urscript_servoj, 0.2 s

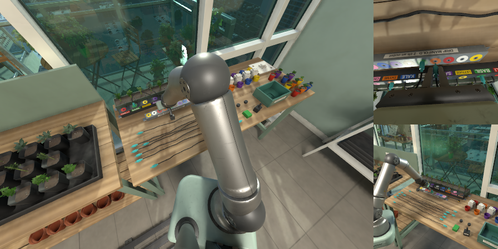R joints -44 35 -3 108 -23 0 26, 515 415 66, 47 38 -80, -63 78 0, 13. Torso joints 469. Base. Head 11 56. Camera 2 164 668, 55 11 -83, 20 -98 0
servoj([-0.7709, 0.6113, -0.0550, 1.8841, -0.4055, 0.0009, 0.4582])
rq_move(224)
set_torso([0.469])
set_base([0.000, 0.000, 0.0000])
set_head([0.2001, 0.9767])

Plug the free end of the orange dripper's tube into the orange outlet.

servoj([-0.7750, 0.6125, -0.0580, 1.8846, -0.4039, -0.0002, 0.4595])
rq_move(255)
set_base([0.000, 0.000, -0.0001])
set_head([0.2027, 0.9763])
